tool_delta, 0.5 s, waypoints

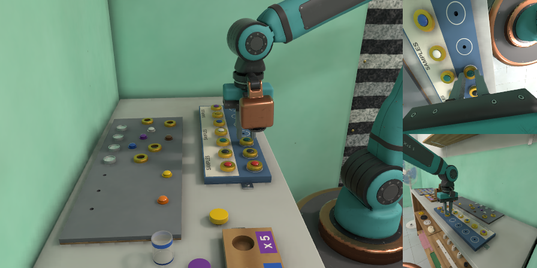R 103 369 803, 0 100 0, 100 0 3, 22. Camera 414, -1 42 91, 100 2 0

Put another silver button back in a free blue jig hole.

R482407473500500500511
